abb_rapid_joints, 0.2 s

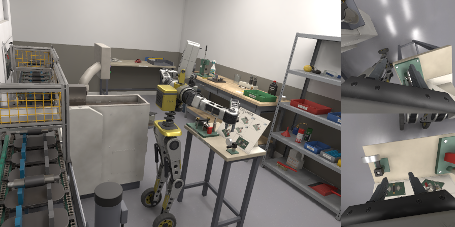R joints 74 66 -75 121 84 -93 44, 378 -263 161, 3 1 -100, -17 98 1, 55. L joints 131 82 -121 130 -80 94 -71, 313 319 232, 0 1 -100, 88 -47 0, 60. Torso joints 482. Base. Camera -808 -1735 862, 39 86 -33, 92 -38 12
T_ROB_R: MoveAbsJ [74.1,65.7,-74.7,120.5,83.8,-92.5,43.8], vmax, fine, tool0;
T_ROB_R: g_MoveTo 55.4;
T_ROB_L: MoveAbsJ [131.2,81.6,-121.2,129.8,-79.9,94.1,-71.2], vmax, fine, tool0;
T_ROB_L: g_MoveTo 59.9;
Set_torso [481.5];
Set_base [0.0,0.0,0.0];

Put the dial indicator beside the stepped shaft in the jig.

T_ROB_R: MoveAbsJ [72.9,71.3,-73.5,114.9,83.9,-91.3,38.7], vmax, fine, tool0;
